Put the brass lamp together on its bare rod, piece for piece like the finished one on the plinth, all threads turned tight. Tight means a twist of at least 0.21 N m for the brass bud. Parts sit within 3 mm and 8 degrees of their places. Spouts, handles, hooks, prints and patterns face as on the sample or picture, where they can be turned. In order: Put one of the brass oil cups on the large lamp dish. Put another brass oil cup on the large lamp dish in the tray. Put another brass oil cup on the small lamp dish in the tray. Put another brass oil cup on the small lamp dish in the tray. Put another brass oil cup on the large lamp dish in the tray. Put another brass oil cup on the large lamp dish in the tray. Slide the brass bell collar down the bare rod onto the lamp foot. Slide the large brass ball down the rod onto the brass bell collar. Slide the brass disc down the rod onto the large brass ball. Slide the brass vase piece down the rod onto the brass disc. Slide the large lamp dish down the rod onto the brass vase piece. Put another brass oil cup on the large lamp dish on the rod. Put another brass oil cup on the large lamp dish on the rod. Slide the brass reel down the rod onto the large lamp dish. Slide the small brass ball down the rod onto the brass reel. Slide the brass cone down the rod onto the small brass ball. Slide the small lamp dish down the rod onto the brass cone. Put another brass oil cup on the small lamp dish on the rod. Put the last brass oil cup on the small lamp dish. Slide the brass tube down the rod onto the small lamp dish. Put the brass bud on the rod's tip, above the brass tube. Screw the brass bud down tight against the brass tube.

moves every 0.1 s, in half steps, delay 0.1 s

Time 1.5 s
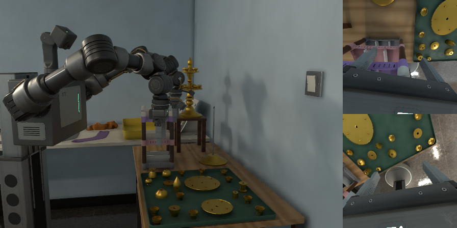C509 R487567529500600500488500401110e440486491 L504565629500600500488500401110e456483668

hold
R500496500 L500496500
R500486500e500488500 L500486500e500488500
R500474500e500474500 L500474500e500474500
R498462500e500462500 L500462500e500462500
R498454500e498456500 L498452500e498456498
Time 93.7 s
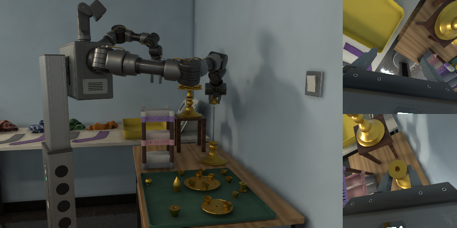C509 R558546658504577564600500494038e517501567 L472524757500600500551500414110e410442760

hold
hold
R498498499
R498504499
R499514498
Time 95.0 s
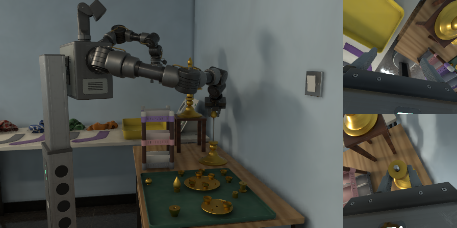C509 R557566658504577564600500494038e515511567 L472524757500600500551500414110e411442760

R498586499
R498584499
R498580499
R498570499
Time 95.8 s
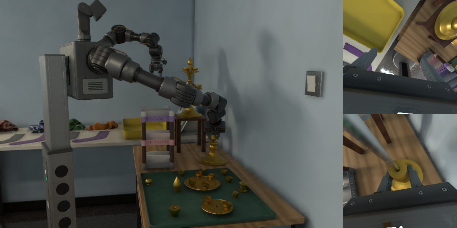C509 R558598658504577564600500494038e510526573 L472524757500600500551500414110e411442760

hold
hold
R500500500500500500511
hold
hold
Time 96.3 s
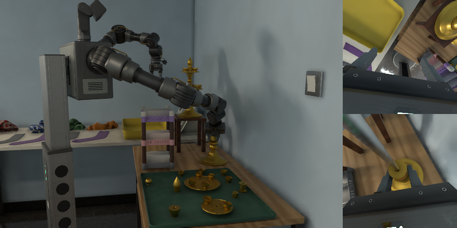C509 R557599657504577564600500493047e510527574 L472524757500600500551500414110e411442760

hold
R498490491
R497472474
R492456450500500500537
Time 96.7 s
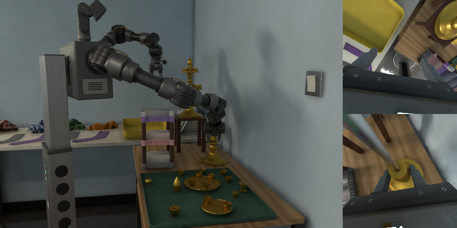C509 R557598657504577564600500493049e510526573 L472524758500600500551500414110e411442760

R486446429e493470412
R477458414500502500500e485472402
R467480407
R459506405502502501500
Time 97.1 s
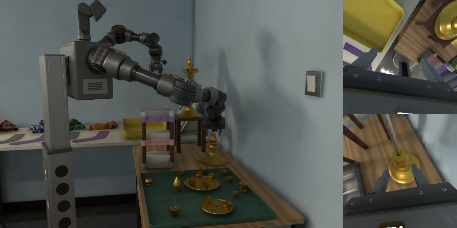C509 R555589643505577564600500493064e509521556 L472524757500600500551500414110e411442760

R459522405502504501500
R464530402500508500500
R471528400500510500500
R477524395500512500500
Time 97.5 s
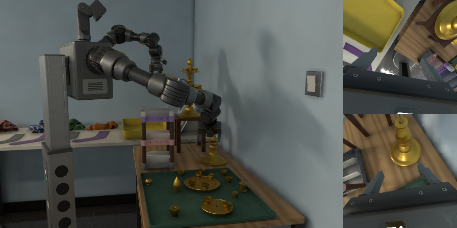C509 R546593620508577564599499488086e497519531 L472524757500600500551500414110e410442760

R481522394500512500500
R479524394500514500500
R479528396502514501500
R476534399502516501500
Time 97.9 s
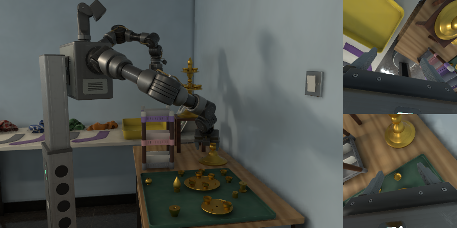C509 R542597600514577563598499480086e490515520 L472524757500600500551500414110e410442760

R473540402500516500500
R470550412500514500500
R470562424500514500500
R477564445500510500500
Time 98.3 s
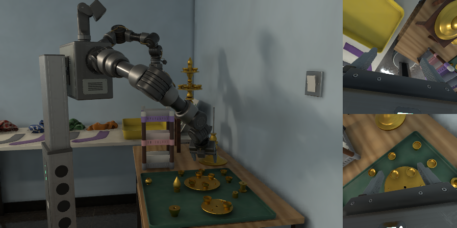C509 R535607578521576561595500468086e481511511 L472524757500600500551500414110e410442760

R486554469500506500500
R495536488
R499518498
hold
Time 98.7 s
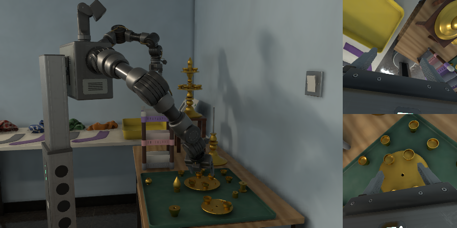C509 R533617572523576561593500464086e479515511 L472524757500600500551500414110e410442760

hold
hold
R501518496
R503536497
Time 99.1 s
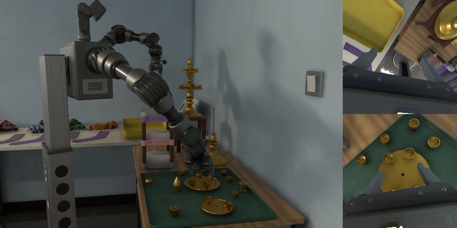C509 R533618572523576560593500464086e480515511 L472524757500600500551500414110e410442760

R501540498
R500530500e506520514
R500518500
hold
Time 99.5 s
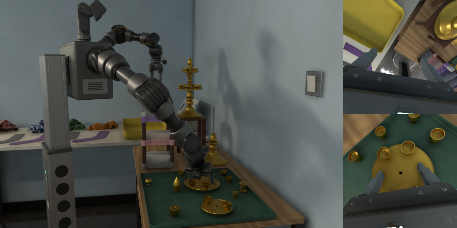C509 R533625571523576560593500464086e480521514 L472524757500600500551500414110e411442760

hold
hold
R498502499498500499517
hold
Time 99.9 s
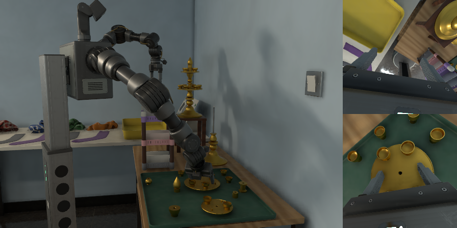C509 R533625571523576560593500464086e480521515 L472524757500600500551500414110e411442760

hold
hold
R499498502
R503478503500498500500
R510452509500496500500
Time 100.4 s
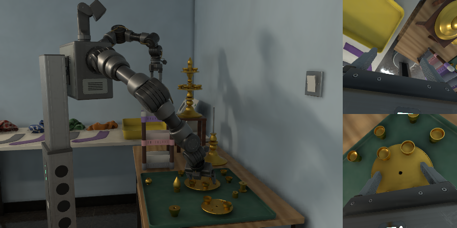C509 R533625571523577560593500464100e480520514 L472524757500600500551500414110e410442760

R532432520501490498500
R547432533501484498500
R562450543500478500500
R571468550500476500500
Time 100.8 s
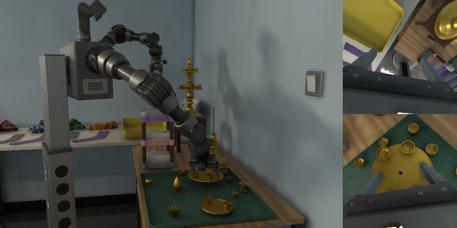C509 R539615575519577561596500471100e483516515 L472524757500600500551500414110e411442760

R571470555502480499500
R566458553502484499500
R552440549501490498500
R543426546501494498500
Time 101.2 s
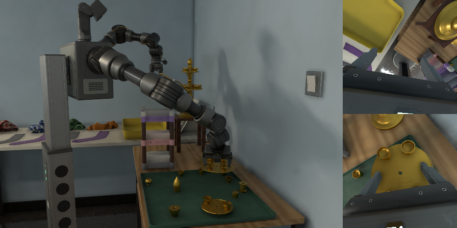C509 R553609585509577563599501486100e494519528 L472524757500600500551500414110e411442760

R531420543
R529414542502502499500
R525414537500506500500
R521412535500506500500
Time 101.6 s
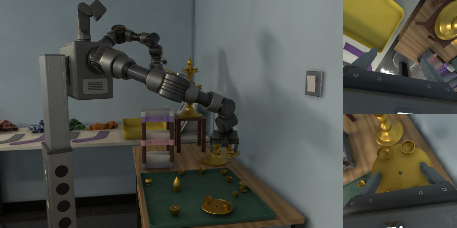C509 R562591596508577563599500487100e500513533 L472524757500600500551500414110e411442760

R516408536502506499500
R513408535502508499500
R512408537502510499500e509466498
R509412540502512501500e506464500
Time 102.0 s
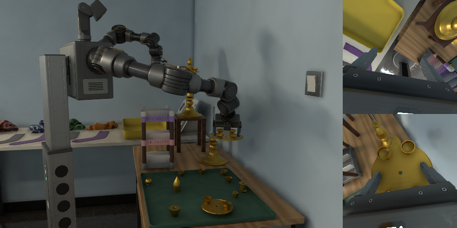C509 R565576602511577563598500483100e502508533 L472524757500600500551500414110e411442760

R507414546502514501500e509470505
R506418550501516498500e510480509
R502422557501518498500
R496426563502520501500
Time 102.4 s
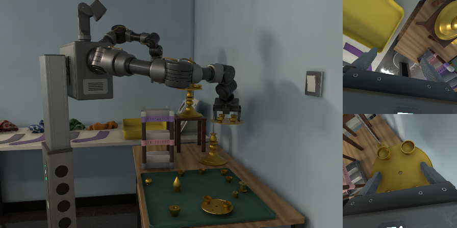C509 R568559612518577561596500472100e504502534 L472524757500600500551500414110e410442760

R492434571502524501500
R489442574502528499500
R485454579502530499500
R480462582502532499500
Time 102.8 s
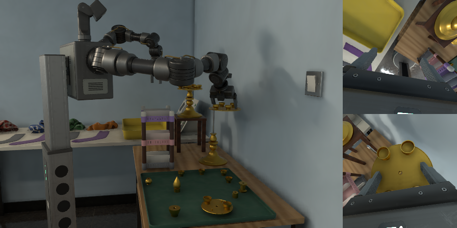C509 R566545628530577556588500452100e509500543 L472524757500600500551500414110e411442760

R477472583500532500500
R475478584500532500500
R473484584502532501500e527488583
R475492578502532499500e524474582
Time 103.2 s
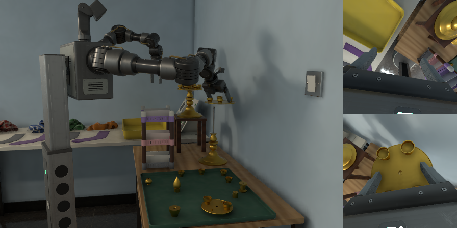C509 R563541644542577548576499435100e514499555 L472524757500600500551500414110e411442760

R479504558502524499500e515482569
R485514535502516501500e508498544
R492512514
hold
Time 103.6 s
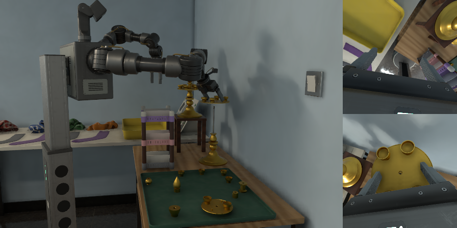C509 R559542657550577540562500422100e517497569 L472525758500600500551500414110e410442760

hold
R496492499501500498500
hold
hold
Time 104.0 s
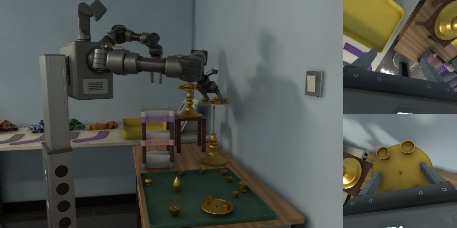C509 R559543657550577540562500421100e517497570 L472524757500600500551500414110e411442760

hold
hold
R495502494
R493510494500502500500
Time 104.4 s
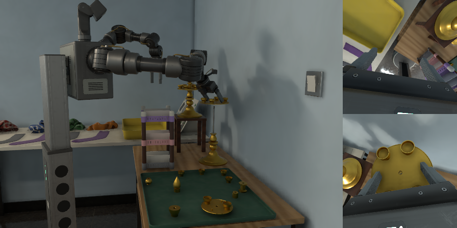C509 R559543657551577540562500421100e517497570 L472524757500600500551500414110e411442760

R495516496
R496512501
R496506499
R497500497
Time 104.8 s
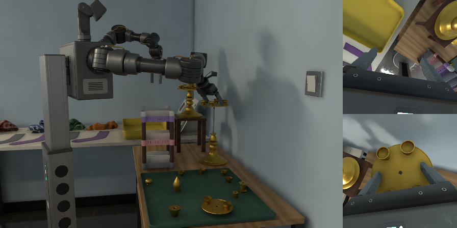C509 R558547657551577539561500421100e517499570 L472524758500600500551500414110e410442760

hold
hold
R497516497
R497540497
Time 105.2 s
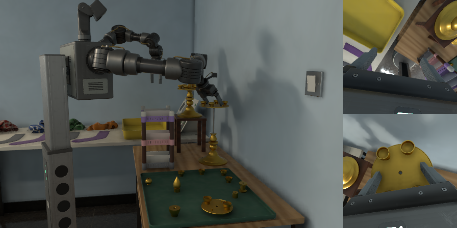C509 R559548657551577539561500421100e517501569 L472524758500600500551500414110e410442760

R497558497
R497564497
R497568497
R497568497e492532493
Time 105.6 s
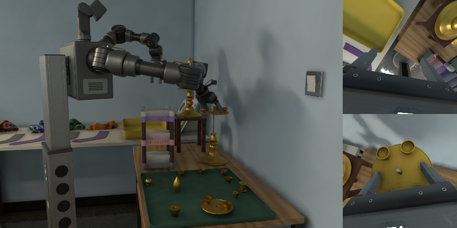C509 R559561657551577539561500421100e515509568 L472524758500600500551500414110e410442760

R497568497
R497566497
R497562497
R496556499
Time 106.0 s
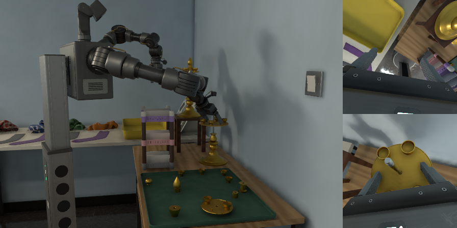C509 R559574657551577539561500421100e514515567 L472524758500600500551500414110e410442760

R496540499
R496522499
R499506498
hold
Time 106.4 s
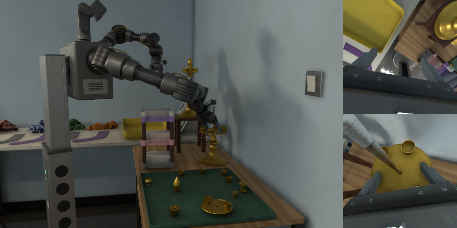C509 R559584657551577539561500421100e512520567 L472524757500600500551500414110e410442760

hold
hold
R499500498500500500490
R499500498500500500490
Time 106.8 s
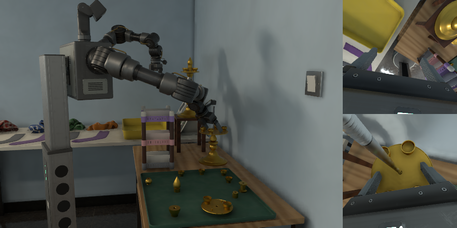C509 R558584657551577539561500421100e512520567 L472524758500600500551500414110e410442760

R498500499500500500490
hold
R496498499
R488482490
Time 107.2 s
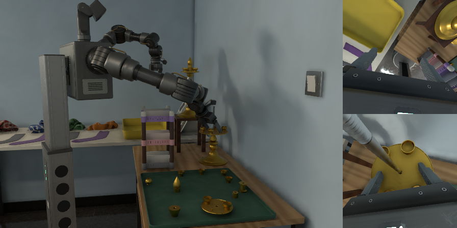C509 R558584657551577539561500421090e512520567 L472524757500600500551500414110e411442760

R475466478500500500460
R461452461500496500500
R451452446500492500500e494466436
R453472434500488500500
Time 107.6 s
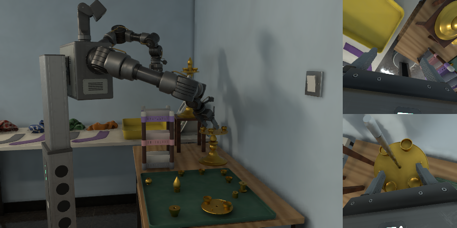C509 R553578652551577540562500421072e512518562 L472524758500600500551500414110e411442760

R457502427500482500500
R461532422500478500500
R462550424500474500500
R458562429499474502500
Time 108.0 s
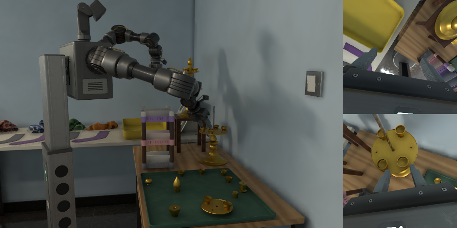C509 R543579635545576546572499431050e503515538 L472524757500600500551500414110e411442760

R453566434502474501500
R445566440502476501500
R439566444500476500500
R439564446500478500500
